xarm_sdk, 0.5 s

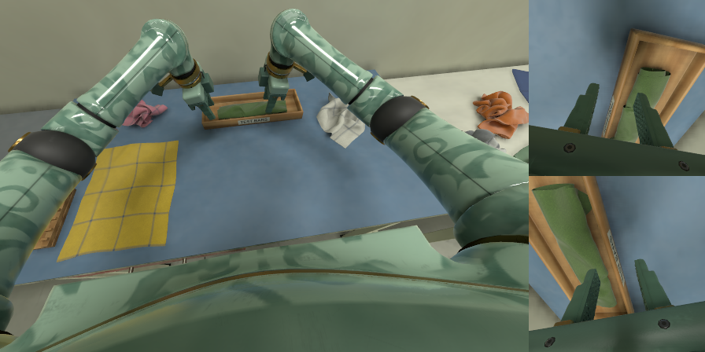R 599 -95 975, 19 17 -97, -98 2 -19, 42. L 598 90 974, 18 -16 -97, 98 1 19, 42. Base. Camera 127 -11 1366, 47 -7 -88, -15 -99 0
right.set_servo_cartesian([599.2, -94.9, 975.5, -169.1, 9.9, -89.0])
right.set_gripper_position(323)
left.set_servo_cartesian([597.8, 89.7, 974.4, 169.1, 9.2, 88.6])
left.set_gripper_position(322)
base.move(0.0, 0.0, 0.0)

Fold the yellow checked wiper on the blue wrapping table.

right.set_servo_cartesian([598.7, -94.3, 975.9, -169.0, 9.8, -89.0])
left.set_servo_cartesian([597.1, 90.7, 975.0, 168.9, 9.3, 88.5])
base.move(-19.2, 99.2, -0.1)
